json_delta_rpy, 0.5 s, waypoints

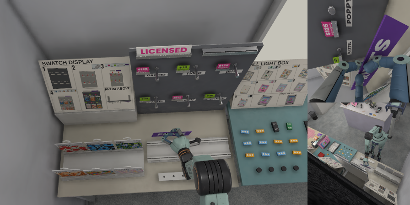R 626 80 177, 90 23 -37, -44 39 -81, 21, tips 0 15 130, 17 11 109, -16 11 108. Base. Camera 207 200 1425, 41 -2 -91, -5 -100 0

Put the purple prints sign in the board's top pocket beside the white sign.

{"arm": {"position": {"x": 10.5, "y": -37.9, "z": 117.6}, "rotation": {"roll": 14.3, "pitch": 0.5, "yaw": 7.3}, "grip": 0.18, "thumb": {"thumb_x": 0.0, "thumb_y": 9.9, "thumb_z": -12.0}, "index": {"index_x": 0.1, "index_y": -1.3, "index_z": 0.7}, "middle": {"middle_x": 0.2, "middle_y": -1.0, "middle_z": 0.2}}, "base": {"forward": -0.1, "left": 0.0, "turn_left": 0.0}}
